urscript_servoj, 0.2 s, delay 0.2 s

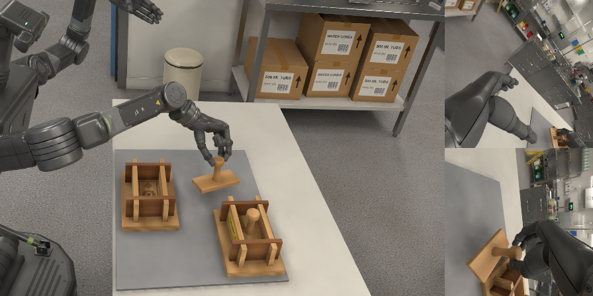R joints 136 21 -109 76 83 -57 4, 698 -91 1005, 41 -40 -82, 70 72 0, 22, tips 14 27 124, 25 64 125, 5 64 125, -10 40 61, -21 40 55. L joints 43 75 43 113 93 -91 105, 410 414 1175, 61 -77 -19, -72 -63 28, 96, tips 15 12 123, 21 -106 124, 4 -106 125, -13 -107 122, -28 -104 102. Torso joints 134. Base. Camera 653 -1154 1808, 4 81 -58, 99 5 14
servoj([2.3785, 0.3634, -1.9043, 1.3311, 1.4552, -0.9934, 0.0638]) # right
rq_move(197) # right
set_thumb([0.014, 0.027, 0.124]) # right
set_index([0.025, 0.064, 0.125]) # right
set_middle([0.005, 0.064, 0.125]) # right
set_ring([-0.010, 0.040, 0.061]) # right
set_little([-0.021, 0.040, 0.055]) # right
servoj([0.7471, 1.3081, 0.7436, 1.9782, 1.6187, -1.5822, 1.8392]) # left
rq_move(0) # left
set_thumb([0.015, 0.012, 0.123]) # left
set_index([0.021, -0.106, 0.124]) # left
set_middle([0.004, -0.106, 0.125]) # left
set_ring([-0.013, -0.107, 0.122]) # left
set_little([-0.028, -0.104, 0.102]) # left
set_torso([0.134])
set_base([0.000, 0.000, 0.0000])

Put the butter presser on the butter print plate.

servoj([2.3884, 0.5306, -1.7509, 1.4086, 1.6569, -1.0119, -0.3051]) # right
rq_move(236) # right
set_thumb([0.017, 0.048, 0.118]) # right
set_index([0.022, 0.053, 0.122]) # right
set_middle([0.006, 0.055, 0.121]) # right
set_ring([-0.010, 0.041, 0.057]) # right
set_little([-0.021, 0.040, 0.052]) # right
servoj([0.7465, 1.3087, 0.7423, 1.9784, 1.6185, -1.5810, 1.8393]) # left
set_base([0.000, 0.000, 0.0001])
